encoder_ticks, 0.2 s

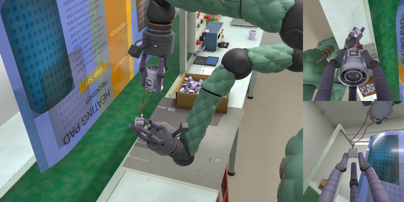R joints -22 67 24 72 147 110 -65, 600 208 370, 42 48 77, -7 -82 56, 25. L joints -19 21 7 72 -29 86 -58, 560 159 488, 7 16 -99, 98 18 10, 48. Torso joints 232. Camera 259 896 937, 33 -78 -54, -93 -36 -5
1803,2810,2319,2864,3720,3294,1303,25,1833,2290,2125,2868,1719,3028,1392,48,232

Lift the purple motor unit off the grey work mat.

1799,2804,2319,2868,3723,3293,1303,0,1833,2290,2125,2868,1719,3029,1392,38,232
